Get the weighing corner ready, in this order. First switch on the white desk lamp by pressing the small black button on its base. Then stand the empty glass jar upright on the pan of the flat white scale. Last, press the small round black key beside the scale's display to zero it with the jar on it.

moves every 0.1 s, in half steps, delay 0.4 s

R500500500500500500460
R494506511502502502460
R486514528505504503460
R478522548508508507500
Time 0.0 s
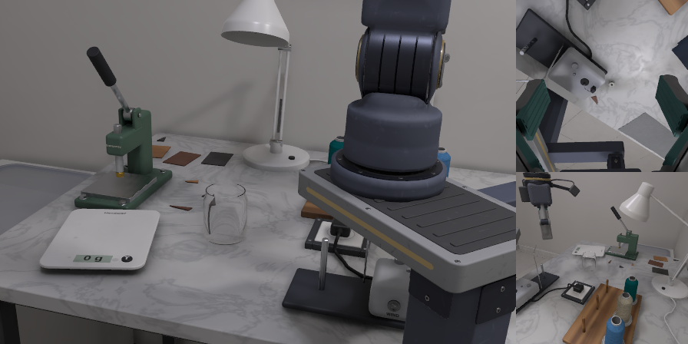C521 R564554478500600500587500549096e546451422

R472528566512510510460
R464534580515512511460
R460538587515514513460
R458540589517516513460
R459540591517516513460
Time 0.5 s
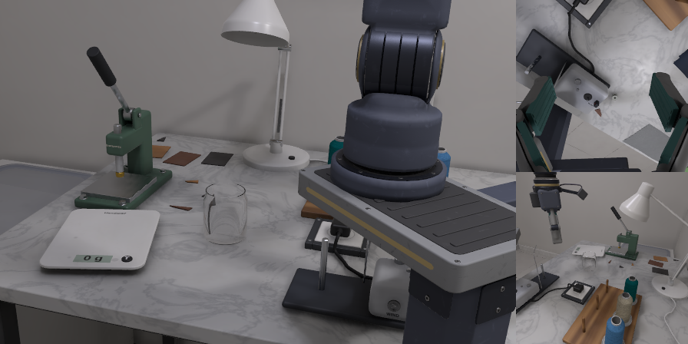C521 R559559488495600506590502544078e548453430

R459542593517514513460
R459540593517514513460
R461540591517516513467
R461540593517516513500
R461542593519514512500
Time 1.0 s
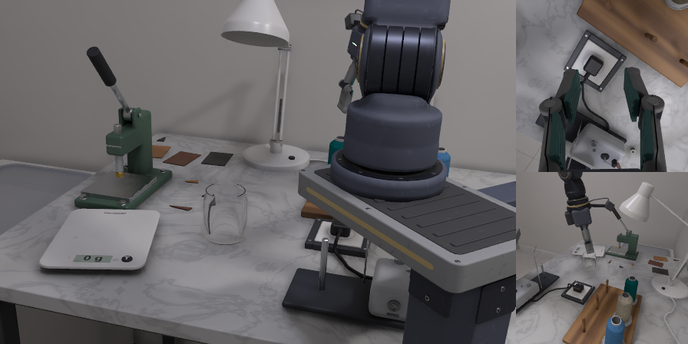C521 R548570513486597521595507531033e551461450

R461542593519514512500
R463544592517516513500
R465544590517516513500
R467546591517516511500
R469548593517514511500
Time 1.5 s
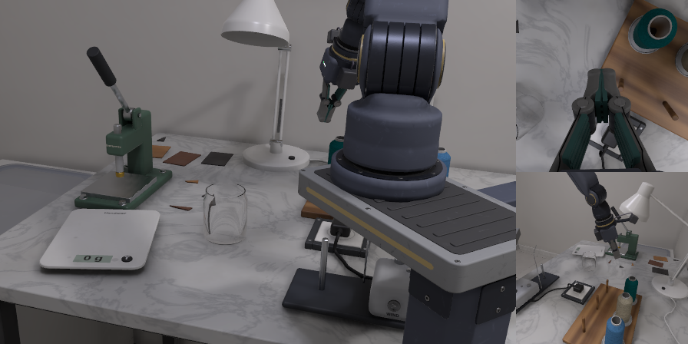C521 R537582538479590538597514519000e554474467

R475550592516512509500
R481550592516512507500
R490550592513512505500
R498552593511512502500
R502550584510508498500
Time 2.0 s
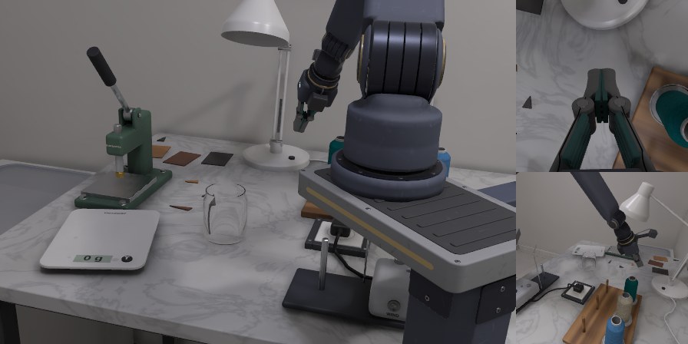C521 R528595563476582553597522509000e553495483

R505548571507506496500
R505540552505504497500
R503530532505502497500
R504518518
R502508508
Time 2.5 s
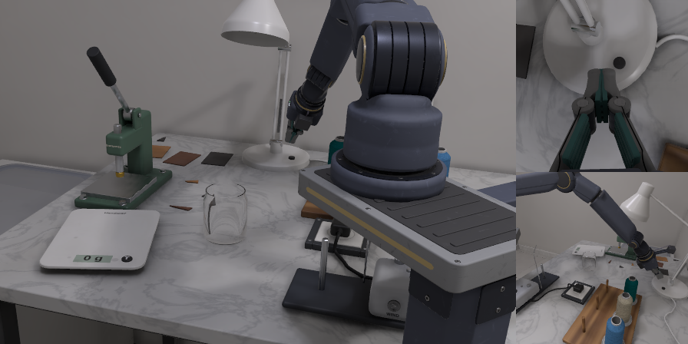C521 R527609586481577561597523502000e543522491

R500502502
hold
hold
R500506500
R500518498
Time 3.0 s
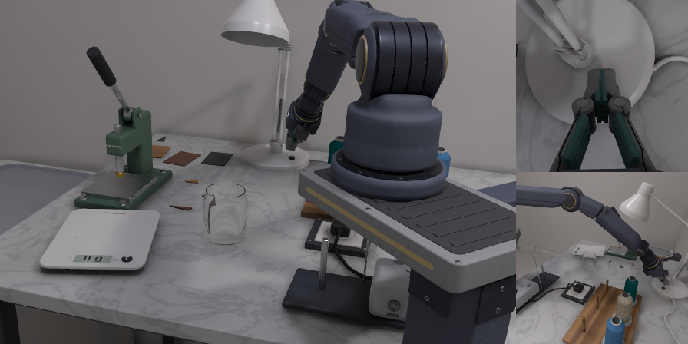C521 R527614591482575563598522502000e541531492

R499524496
R502520498
R502512500
R500512500
R500510500
hold
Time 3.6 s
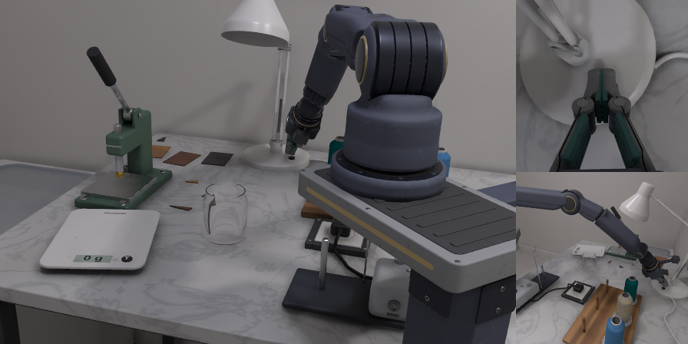C521 R527618590482575563598522502000e541534492

hold
R496494491
R489478476498498500500
R477474452496496499500
R469472435496494499500
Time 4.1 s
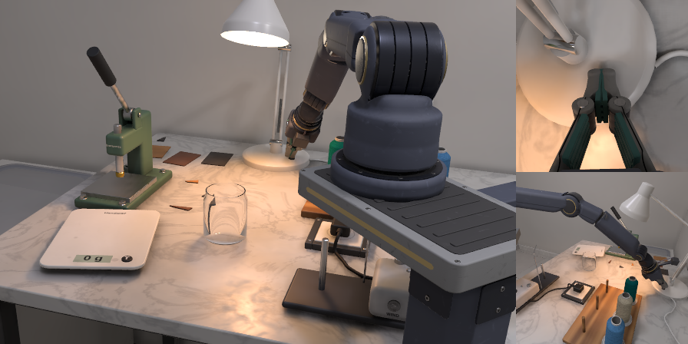C521 R527619591482575564598522502000e541535492

R461478416496492499500
R461480408493490497500
R462482404489490496500
R464482401487490495540
R466480401484490493540
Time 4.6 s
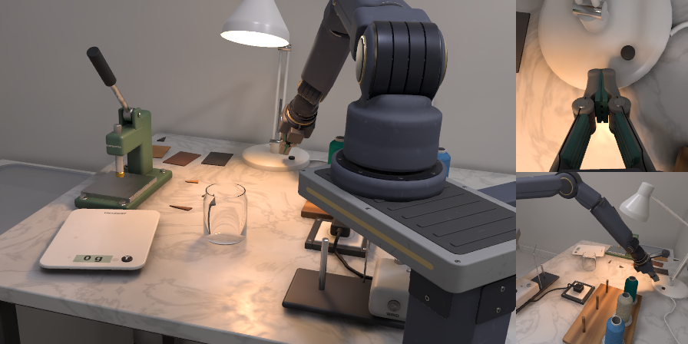C521 R521612576480577561598521505000e545516490

R468476403482490494540
R470474402480490492540
R468472403477490491540
R465468405475490489540
R463466408475490487540
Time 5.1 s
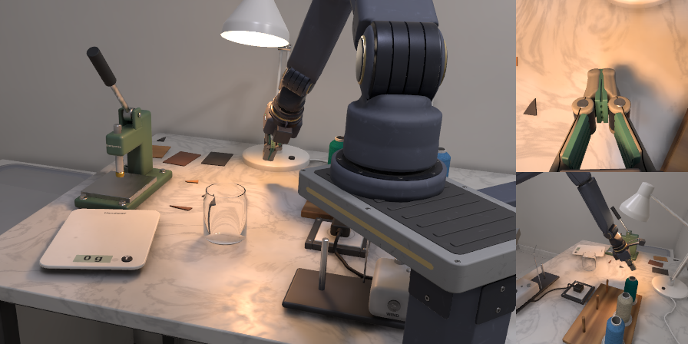C521 R511606549479585549598517512000e542496484

R463468408473490488540
R461474406472490486540
R460484404472490484540
R464494403472492484540
R471508414474492485536
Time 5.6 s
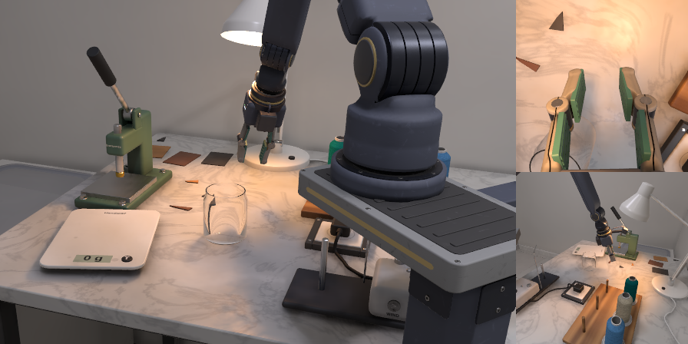C521 R502598523485595527598510519042e521480470

R477518431479492486500
R485522452485494489500
R492522473492498493500e472516494
R495514489e485510499
R497504497e496504501
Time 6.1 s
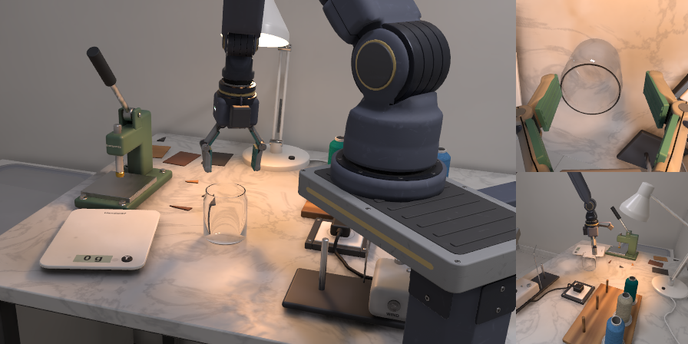C521 R493598499497600503597502526086e503478457

hold
hold
R500518498
R502538498
R502552498
R500556500500500500463
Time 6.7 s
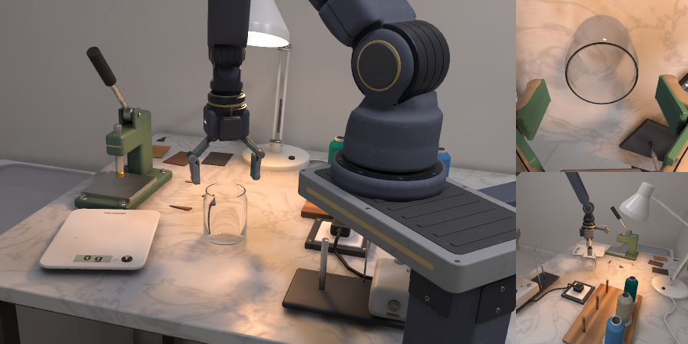C521 R492601495500600500596500526096e499480457

R500546500
R500532500
R500516500
R500504500
hold
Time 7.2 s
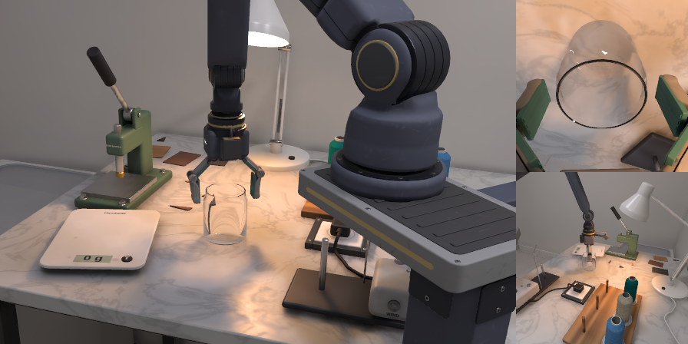C521 R492613495501600500596499526096e498489463

hold
hold
hold
R494482499
R481464498500498500500
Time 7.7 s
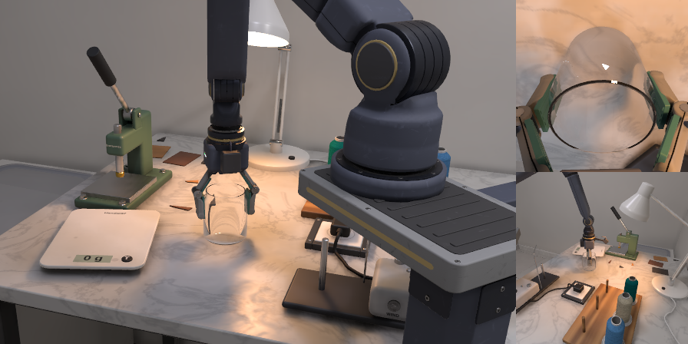C521 R492616495500600500596500526078e498491464

R458460497500496500500
R433462492500494500500
R416466490500494500500
R404472491500494500500
R402478491500492500500
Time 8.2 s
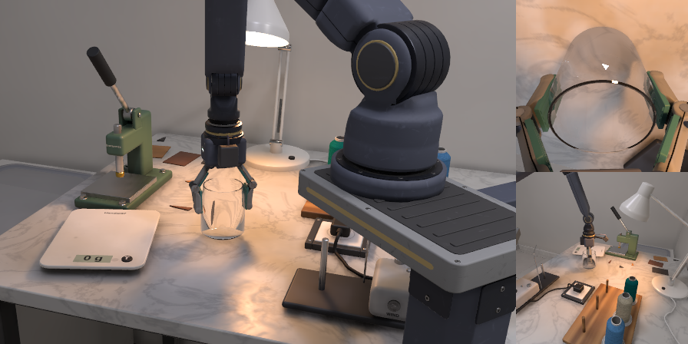C521 R489611494500600500596500528078e496487460

R401480489500492502500
R399488489500494502500
R402496491500494502500e459538474
R416510492500494500500
R432522490500494500500
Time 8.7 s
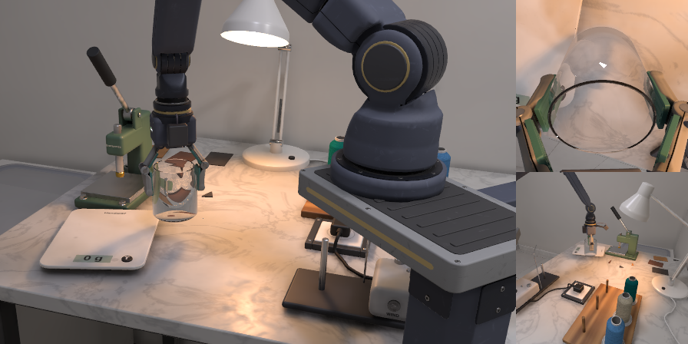C521 R464603492501600500594499534078e485489448

R456526495
R475524497
R490514500
hold
hold
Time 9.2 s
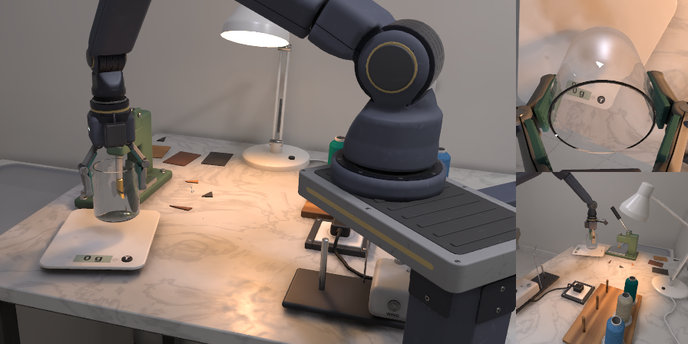C521 R441605489501600500592499539078e476501444

hold
hold
R500508500
R500518500
R500518500
R500512500500500500518
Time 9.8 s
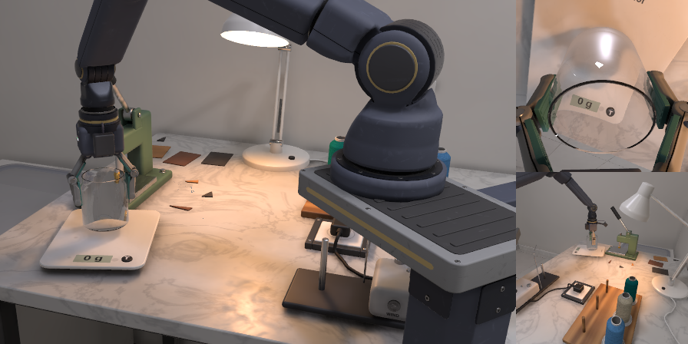C521 R439608489500600500592500539078e475503444

R500506500
hold
hold
hold
R500500500
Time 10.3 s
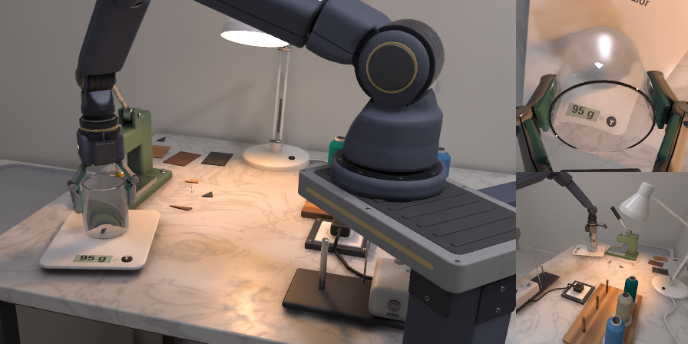C521 R439611489500600500592500539078e474505445

hold
hold
hold
hold
R500480498
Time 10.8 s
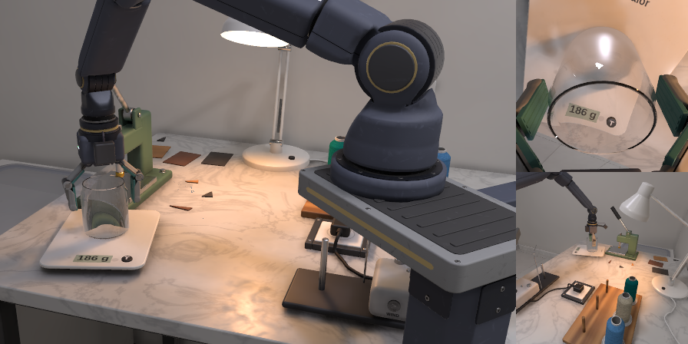C521 R439612489500600500592500539096e474505445

R503458495
R507440484
R513436468500500500460
R527464447500500500460
R540502430500500500460
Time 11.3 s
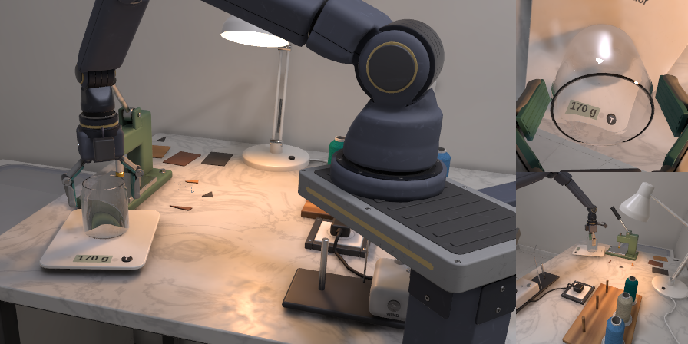C521 R440607488500600500592500539096e475502444

R541536425
R538556432
R533562446498500498460
R525556458498500500460
R517544474500500500460
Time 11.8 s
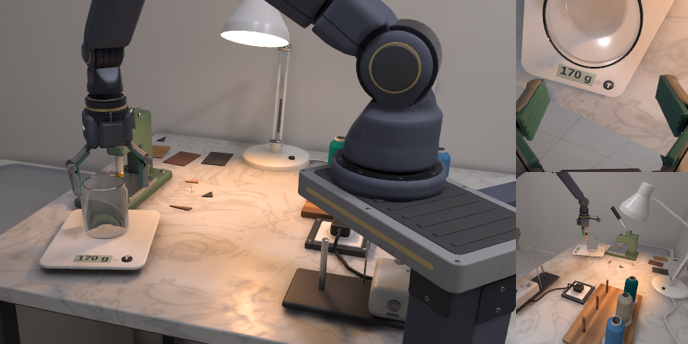C521 R448602473500600500592500539094e479489435

R508532488500500500460
R501518496500500500460
R500506500500500500460
R500500500500500500460
R500498500500500500464
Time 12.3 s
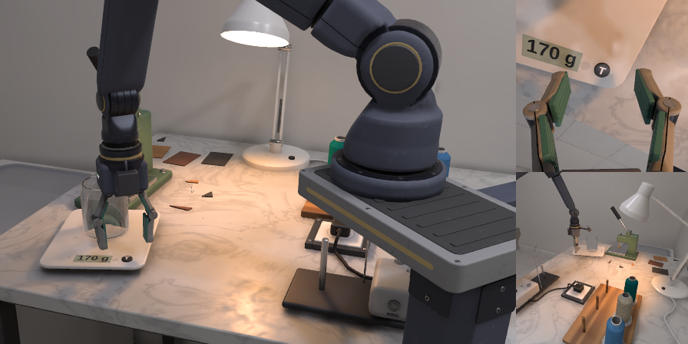C521 R454616463500600500592500539053e476493436

hold
R500500500
hold
hold
hold
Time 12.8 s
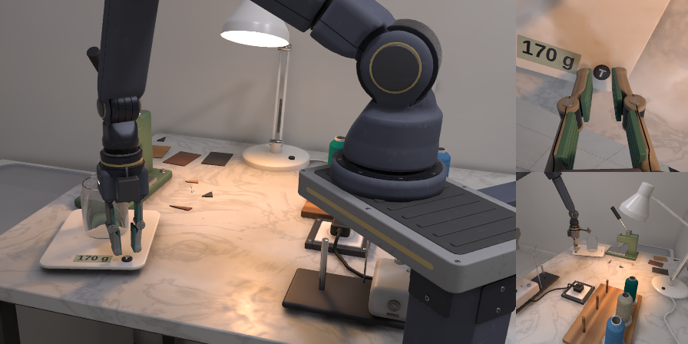C521 R454617463500600500592500539010e476494436

R500510498
R500518498
R502518498
R502514500
R500512500
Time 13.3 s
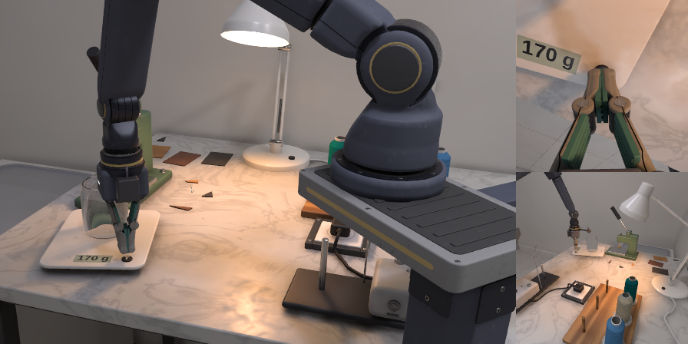C521 R454617463500600500592500539000e476494436

R498510500
hold
R500504500500500500540
R500488500500500500540
R500466500500500500540
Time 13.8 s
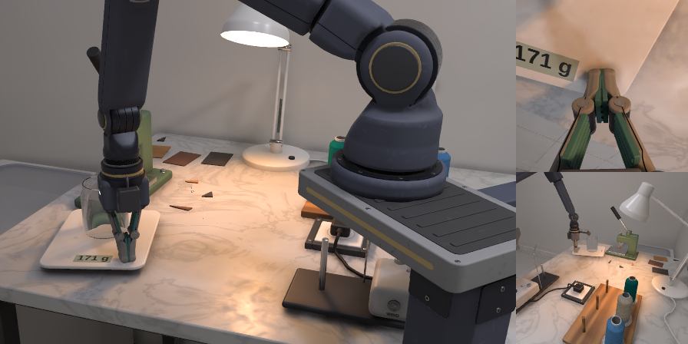C521 R454621463500600500592500539000e475497438

R501438496500500500540
R504418491500500500540
R509410484500500500540e531434456
R513412477500500500540
R515420474500500498540
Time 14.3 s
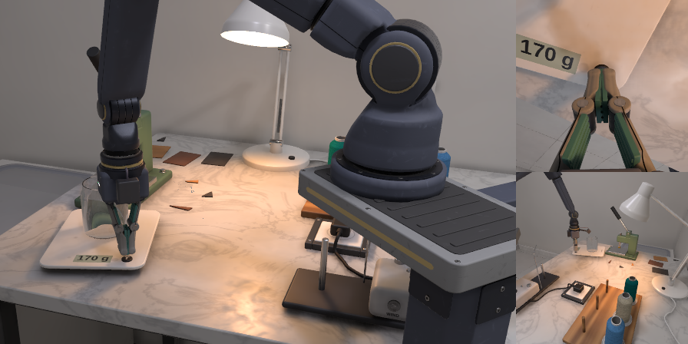C521 R454613462500600500592500539000e477491435

R513432475500500498540
R510452481500500498540
R508472488500500500540
R505488493498500500540
R500496500500500500536
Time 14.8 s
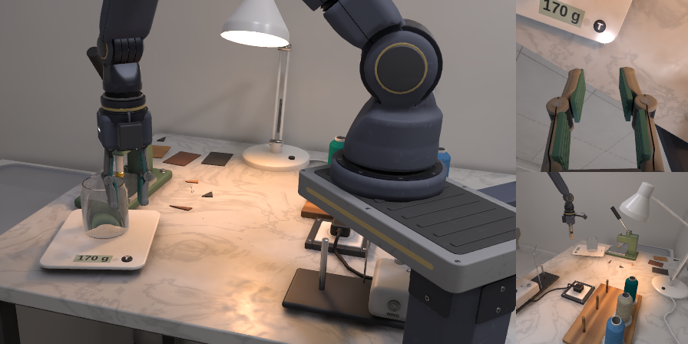C521 R457590456500600500592500539042e488474423

hold
hold
hold
hold
hold
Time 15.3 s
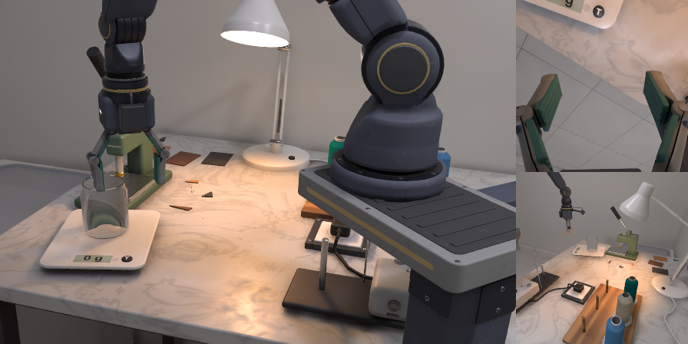C521 R458587455500600500592500539086e490471422

hold
hold
hold
hold
hold
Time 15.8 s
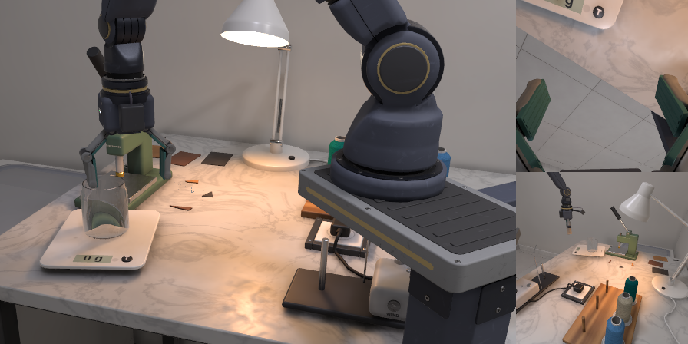C521 R458587455500600500592500539096e490471422

hold
hold
hold
hold
hold
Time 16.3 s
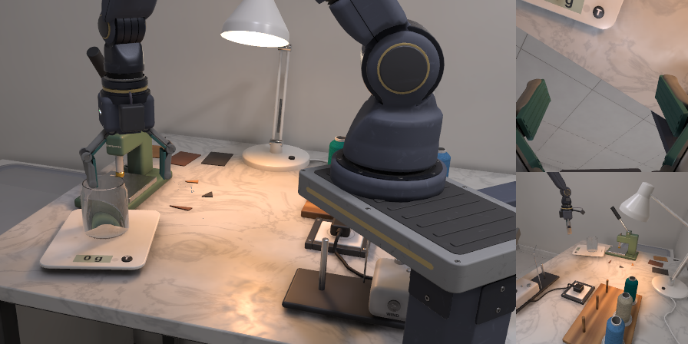C521 R458587455500600500592500539096e490471422

done
